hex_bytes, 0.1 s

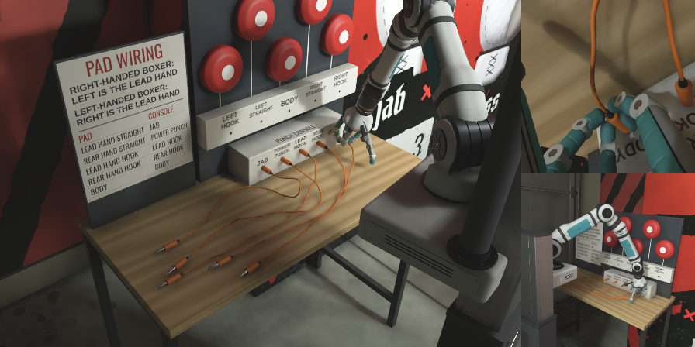R 304 889 1514, -23 94 26, -61 -35 71, 92, tips 0 -119 127, 12 -3 147, 14 17 148, -13 17 148, -11 -3 146. Base. Camera 942, 0 56 83, 100 -1 0

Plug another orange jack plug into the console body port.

80080080080080080061E80080080085A7E67FF86485B80F79C85A8047A97EA7F8800800800
